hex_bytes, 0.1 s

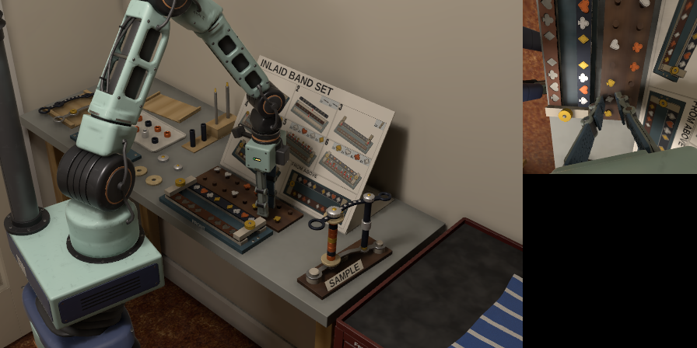R 10 1051 1425, 1 100 0, 42 0 91, 26. Base. Camera 1093, 0 56 83, 100 0 0

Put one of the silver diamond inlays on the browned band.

7FC7FB80F80280580AD0B800800800
